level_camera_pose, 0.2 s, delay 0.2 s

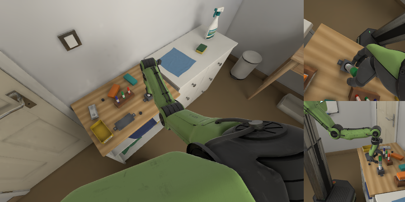R -21 688 497, -33 82 46, 45 57 -69, 43, tips 15 18 125, 24 76 125, 7 76 125, -10 40 67. Camera 814, 0 87 50, 100 0 0
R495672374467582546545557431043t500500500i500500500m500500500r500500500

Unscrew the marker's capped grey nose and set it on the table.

R494672374464583543550556434029t500507500i500492500m500492500r500500499
